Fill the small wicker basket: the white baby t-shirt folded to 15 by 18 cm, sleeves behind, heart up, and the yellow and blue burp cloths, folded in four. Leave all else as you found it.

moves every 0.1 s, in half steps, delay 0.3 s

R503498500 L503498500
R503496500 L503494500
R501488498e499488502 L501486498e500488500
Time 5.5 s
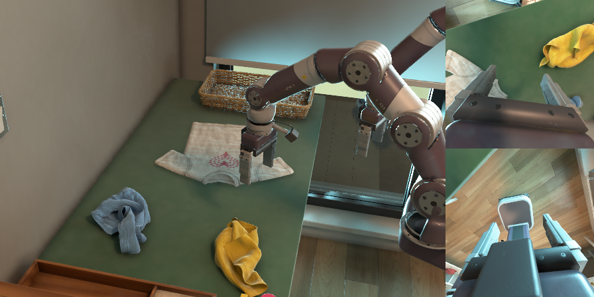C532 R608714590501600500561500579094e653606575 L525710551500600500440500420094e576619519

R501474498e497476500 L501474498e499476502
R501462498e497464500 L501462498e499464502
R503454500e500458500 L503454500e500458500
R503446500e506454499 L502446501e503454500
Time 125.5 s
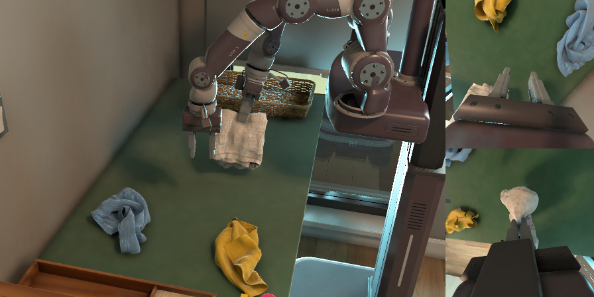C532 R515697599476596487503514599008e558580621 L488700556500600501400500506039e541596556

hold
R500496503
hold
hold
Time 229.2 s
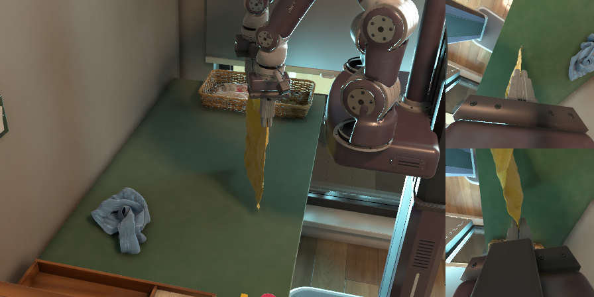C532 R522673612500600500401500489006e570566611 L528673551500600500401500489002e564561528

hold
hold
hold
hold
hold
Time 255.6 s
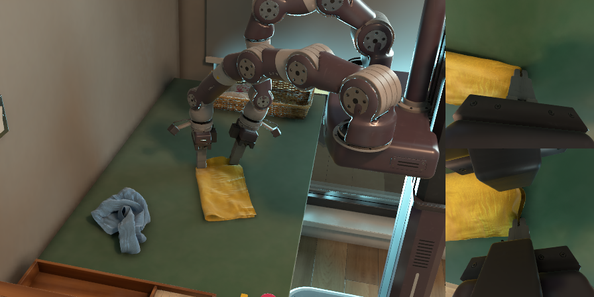C532 R511742611469595492483503599003e532618615 L486744609501600495483505598002e524642573

hold
hold
R502490494 L503494490500500500500
R503480490 L503484485503500500500
R503472485503500500500 L505470484
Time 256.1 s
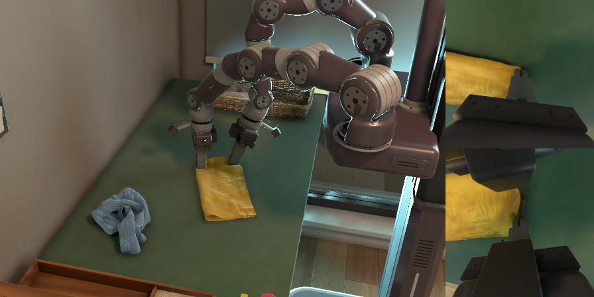C532 R511742611469595492483503599003e532618615 L486744608501600495483505598002e524642573

R506468482 L506462482504500501500
R505466479 L504460481
R505468476501498498500 L504464478503500500500
R504470474 L503466475503498500500
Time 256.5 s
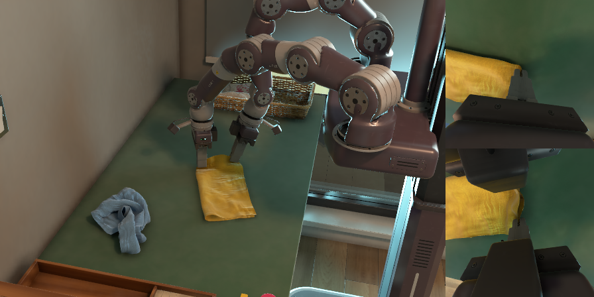C532 R511738609469595493483502599003e532614613 L487740606500600497483503598002e523636572

R504470474501500498500 L504466474502498497500
R506470472 L507468470502500497500
R507470470501500498500 L505470469502500497500
R507472470 L506472468502500497500
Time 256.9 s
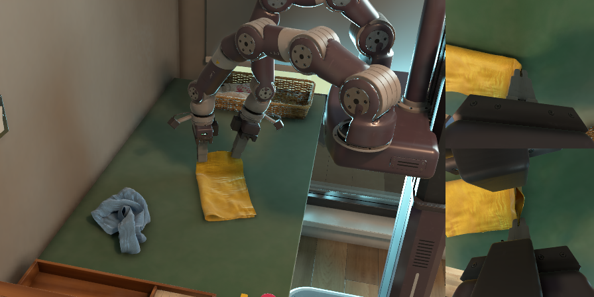C532 R512731604470595494483501598003e535608608 L487732601500600500482500598002e522625570

R505474469 L506472468
R504474468500498500500 L506474468502500497500
R506476468 L506476468
R507476466 L505476466502500497500
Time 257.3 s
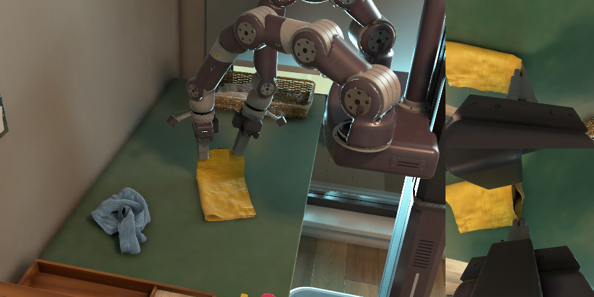C532 R513725598471596495483501599003e538601602 L488726594503600502482499598002e521616566

R507478466501500498500 L506476465502500497500
R507478466 L506478465502500497500
R507480466 L506478465
R506484465 L507484463502500497500
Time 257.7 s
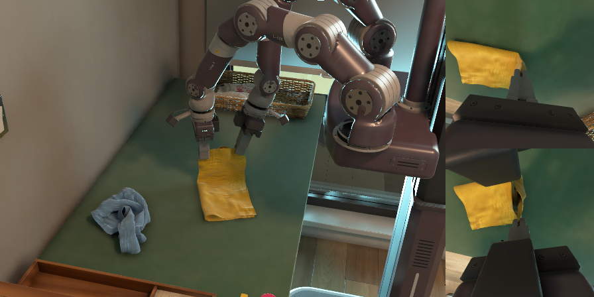C532 R514720591471596495482500598003e541597597 L489721587505600503483497598002e521610561

R507490463500498500500 L508490461502500497500
R507500463 L507498460502500497500
R507508463 L507504460504500498500
R505512462 L507512463
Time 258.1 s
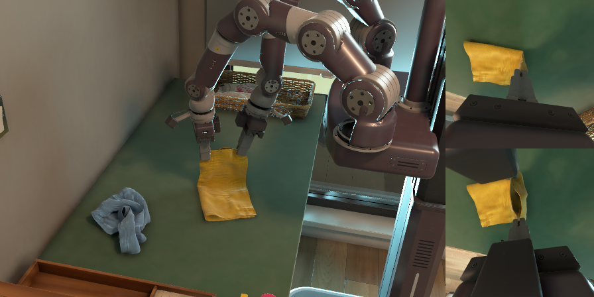C532 R515717583472596495482500598003e544593591 L490718580507600505482496598002e521604556

R507514463502500501500 L507514463503500500500
R507516466 L507516463
R507516466 L506516465504500498500
R507518466 L507518466
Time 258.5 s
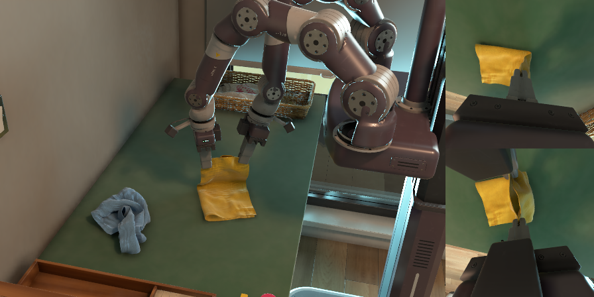C532 R517719575472596495482499598003e545595584 L491719571508599508482494598002e519603550

R507520466 L507518466504500498500
R506522468502498501500 L506520468
R505522469 L506522468503500500500
R507522470 L507524470503500500500
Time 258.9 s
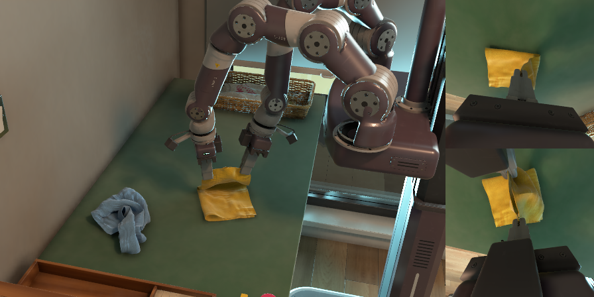C532 R518723568472596496482499598003e545599577 L492723564509599510482492598002e517605545

R507524473 L506524472506500499500
R504526474500500503500 L504526474
R506528475 L509526474503500500500
R506530475502500501500 L509530474504500498500
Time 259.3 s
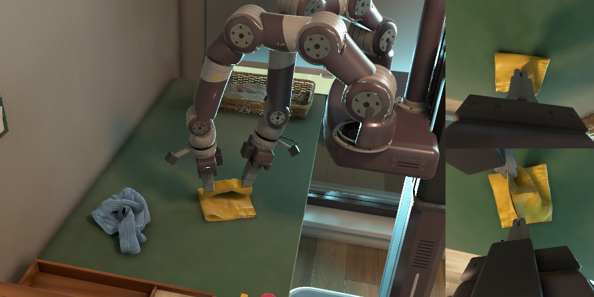C532 R519729561471596497481497598003e546604571 L493729557511599513482489598002e514608541

R505530479503498502500 L506530478506500499500
R505524484 L507526483
R504518491 L505518489
L504510495500500500500
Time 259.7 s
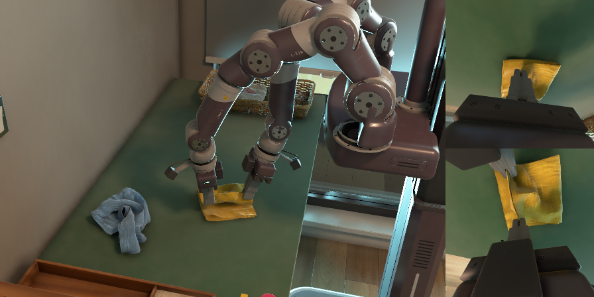C532 R520735556470595498481496598003e546610565 L494735551512598516482486597002e523619533

R502502501
R502498501
hold
hold
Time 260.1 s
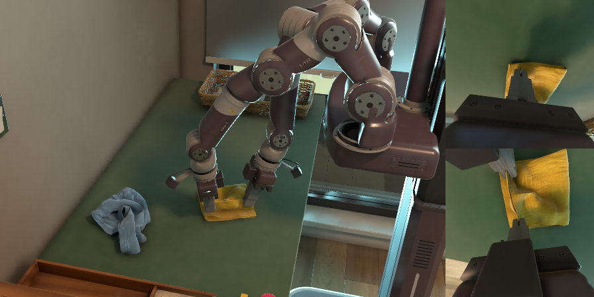C532 R520739554469595499481495598003e547615562 L494739549512598517482485597002e529628529

hold
L502498504
R502498504 L501498506
hold
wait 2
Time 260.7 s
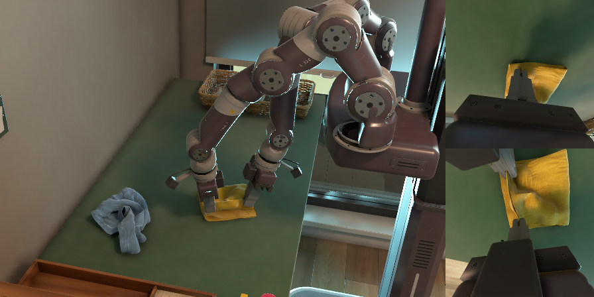C532 R520739554469595499481495598003e547615562 L494739549512598517482485597002e529628529

R502498501500500500525 L503498500502500501525
Re497500500 Le516516495
hold
hold
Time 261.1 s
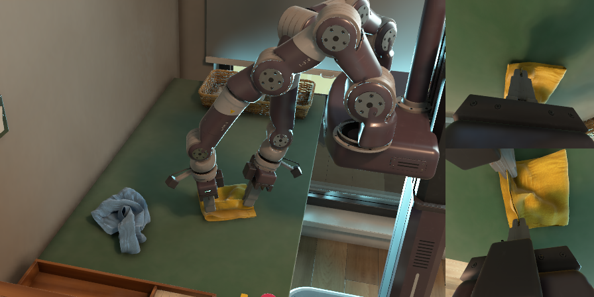C532 R520739554469595499481495598003e547615562 L494739549512598517482485597002e529628529

hold
hold
R504492491500500500505 L503490492498496499505
R506480482500500500507 L506480485496494499507
R507466483494500498500 L506468482493488503500
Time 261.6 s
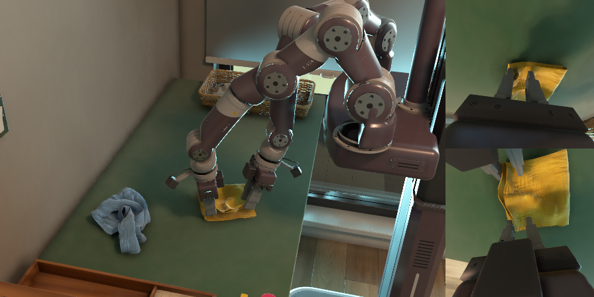C532 R520739554469595499481495598028e546615562 L494739549511598518482484597027e531630529

R505456489491500496500 L507458483489484505500
R504452495489500492500 L507452487485482504500
R501454498489500492500 L504450491485480504500
R499460504493500493500 L498452489488476503500
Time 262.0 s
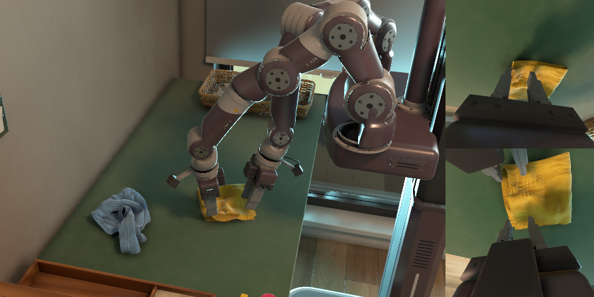C532 R520735551470595497480497598035e548611561 L494735546510598516477486596034e533626528

R500468510496500495503 L492454487490474503503
R497472518498502496500 L487456483493472503500
R496476526500502497500 L482458480494472501503
R494478535501500496500 L476460478494472501500
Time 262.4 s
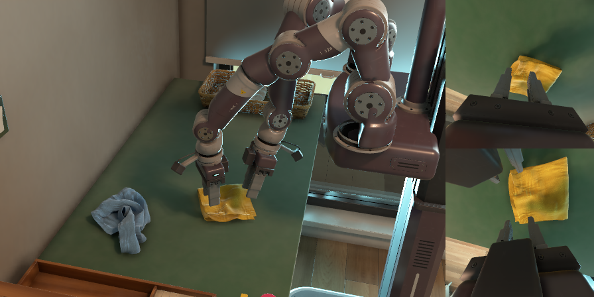C532 R520725551475596490481505598035e549602567 L495725544505600508463495593034e538617528

R492482541 L472464477493474503500
R491488546 L472468477493476503500
R493492547501500498503 L470470476496476502500
R496494539500500497500 L475476480496482502500e458458499
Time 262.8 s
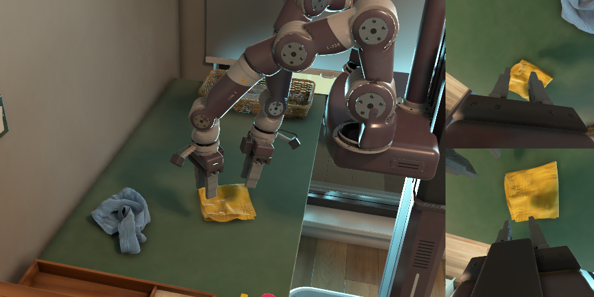C532 R519720556478597490481506598038e549597573 L491716539502600504444498583038e539611526

R496496529 L482484484496488502500e456454500
R499498519 L492492494497494500500e480480500
L498496499e498500499
hold
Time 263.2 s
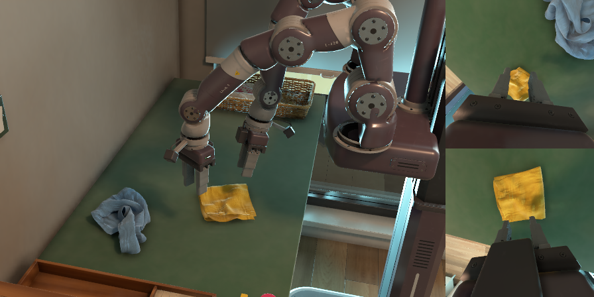C532 R517718564479597490481506598041e550596582 L485711535500600502432499573038e535606525

hold
hold
hold
hold
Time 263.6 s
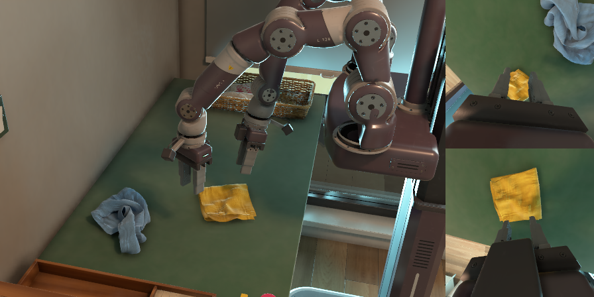C532 R517718566480597489481507598041e551597584 L483709533500600500429500571038e533604525

R493504507502500497500
R483510513502502494500
R476518520501502491500
R474522523503500490500
R474526523504500488500
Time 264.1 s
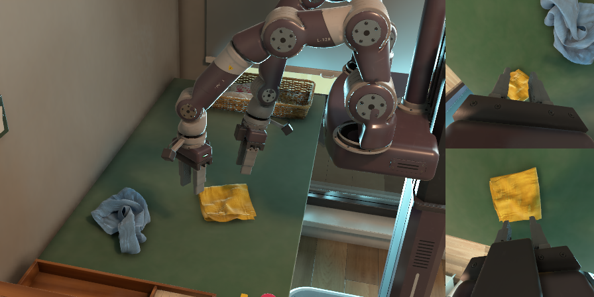C532 R516718567481598490481506598041e550597584 L483709533500600500429500571038e532604525

R473530520504500488500
R477534518504500488500
R481536516503500490500
R483538513500500490500
